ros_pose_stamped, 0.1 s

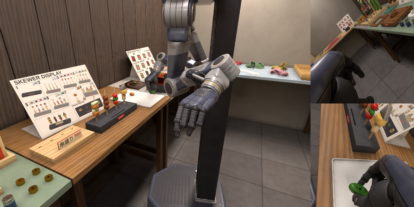R 263 -219 74, -11 13 -99, 76 65 0, 7, tips 16 30 124, 16 61 126, 6 44 65, -10 42 58, -22 41 52. L 39 499 212, 20 28 -94, -54 -77 -35, 25, tips 15 -19 124, 15 -75 126, 6 -44 74, -10 -41 66, -21 -39 59. Base. Camera 40 967 497, 16 -91 -39, -99 -17 -1
right_pose: {position: {x: 0.2630, y: -0.2191, z: 0.0743}, orientation: {x: -0.419, y: -0.904, z: -0.035, w: 0.079}}
right_gripper: {position: 0.0073}
right_thumb: {thumb_x: 0.0157, thumb_y: 0.0305, thumb_z: 0.1245}
right_index: {index_x: 0.0161, index_y: 0.0613, index_z: 0.1259}
right_middle: {middle_x: 0.0064, middle_y: 0.0442, middle_z: 0.0650}
right_ring: {ring_x: -0.0103, ring_y: 0.0420, ring_z: 0.0580}
right_little: {little_x: -0.0217, little_y: 0.0408, little_z: 0.0525}
left_pose: {position: {x: 0.0386, y: 0.4987, z: 0.2125}, orientation: {x: -0.939, y: 0.295, z: -0.052, w: 0.168}}
left_gripper: {position: 0.0255}
left_thumb: {thumb_x: 0.0150, thumb_y: -0.0187, thumb_z: 0.1242}
left_index: {index_x: 0.0151, index_y: -0.0748, index_z: 0.1256}
left_middle: {middle_x: 0.0062, middle_y: -0.0436, middle_z: 0.0739}
left_ring: {ring_x: -0.0097, ring_y: -0.0406, ring_z: 0.0657}
left_little: {little_x: -0.0210, little_y: -0.0388, little_z: 0.0593}
base: {forward: 0.0000, left: 0.0000, turn_left: 0.000}

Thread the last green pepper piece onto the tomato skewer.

right_pose: {position: {x: 0.2809, y: -0.1958, z: 0.1061}, orientation: {x: -0.487, y: -0.869, z: -0.043, w: 0.075}}
right_gripper: {position: 0.0000}
right_thumb: {thumb_x: 0.0162, thumb_y: 0.0369, thumb_z: 0.1227}
right_index: {index_x: 0.0165, index_y: 0.0546, index_z: 0.1239}
right_middle: {middle_x: 0.0064, middle_y: 0.0446, middle_z: 0.0652}
right_ring: {ring_x: -0.0106, ring_y: 0.0424, ring_z: 0.0580}
right_little: {little_x: -0.0214, little_y: 0.0405, little_z: 0.0529}
left_pose: {position: {x: 0.0385, y: 0.4987, z: 0.2123}, orientation: {x: -0.939, y: 0.295, z: -0.052, w: 0.167}}
left_gripper: {position: 0.0259}
left_index: {index_x: 0.0151, index_y: -0.0750, index_z: 0.1256}
left_middle: {middle_x: 0.0062, middle_y: -0.0437, middle_z: 0.0741}
left_ring: {ring_x: -0.0098, ring_y: -0.0406, ring_z: 0.0658}
left_little: {little_x: -0.0207, little_y: -0.0388, little_z: 0.0593}
base: {forward: -0.0001, left: 0.0000, turn_left: 0.000}
